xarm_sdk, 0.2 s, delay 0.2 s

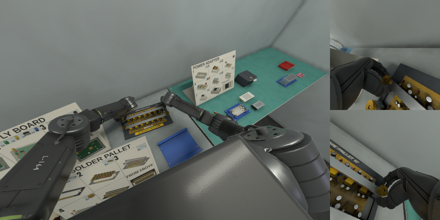R 569 -217 844, -1 -1 -100, 99 -16 -1, 31, tips 12 17 104, 20 61 105, 5 60 105, -8 35 48, -19 35 44. L 579 87 846, 0 0 -100, -40 -92 0, 20, tips 13 -23 104, 19 -55 104, 6 -56 104, -8 -34 53, -18 -33 48. Base. Camera 120 -30 1498, 52 -23 -83, -40 -92 0
right.set_servo_cartesian([569.2, -216.8, 844.4, -179.5, 0.5, 80.8])
right.set_gripper_position(330)
right.move_thumb(12.4, 16.6, 104.0)
right.move_index(20.1, 60.7, 104.8)
right.move_middle(4.5, 60.4, 104.6)
right.move_ring(-8.4, 34.6, 48.1)
right.move_little(-18.7, 34.7, 43.6)
left.set_servo_cartesian([578.9, 86.7, 846.2, -180.0, 0.1, -23.6])
left.set_gripper_position(210)
left.move_thumb(12.6, -23.4, 103.8)
left.move_index(19.3, -55.5, 104.4)
left.move_middle(5.6, -56.4, 104.2)
left.move_ring(-7.9, -33.6, 52.7)
left.move_little(-17.8, -33.1, 47.9)
base.move(0.0, 0.0, 0.0)

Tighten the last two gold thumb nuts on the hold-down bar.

right.set_servo_cartesian([568.1, -220.0, 844.7, -179.7, -0.2, 139.8])
right.set_gripper_position(359)
right.move_thumb(12.7, 15.6, 103.7)
right.move_index(20.1, 62.7, 104.8)
right.move_middle(5.5, 62.5, 104.7)
right.move_ring(-8.3, 33.8, 54.1)
right.move_little(-18.7, 33.7, 46.6)
left.set_servo_cartesian([577.6, 87.5, 846.4, -179.9, 0.2, -66.9])
left.set_gripper_position(43)
left.move_thumb(13.7, -34.9, 101.0)
left.move_index(19.0, -52.7, 103.6)
left.move_middle(4.6, -51.4, 103.2)
left.move_ring(-7.9, -33.6, 50.0)
left.move_little(-17.4, -33.1, 45.2)
base.move(-0.1, 0.0, 0.0)
